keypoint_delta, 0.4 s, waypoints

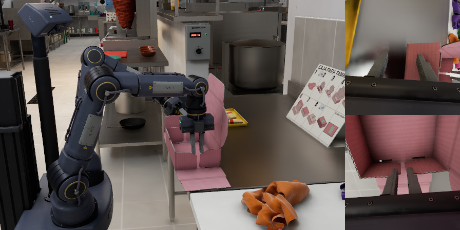R 76 491 1231, 3 100 0, 99 -3 16, 17. L 59 510 1588, 63 59 -51, 12 -72 -68, 54. Base. Camera 1366, -1 28 96, 100 2 0

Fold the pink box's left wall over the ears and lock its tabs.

R499506500496500500510499502 L500500500501496496500503503 B500500500
